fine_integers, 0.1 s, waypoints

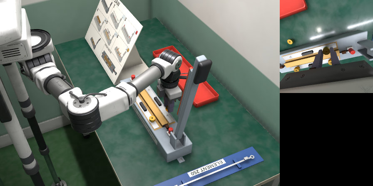R 683 -165 114, 0 0 -100, 11 -99 0, 24. Base. Camera 359 -1028 1055, 17 71 -69, 96 -27 -3
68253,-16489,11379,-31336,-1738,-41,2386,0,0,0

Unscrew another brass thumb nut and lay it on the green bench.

70173,-16109,11688,-30930,5357,-52,1780,-1,0,1
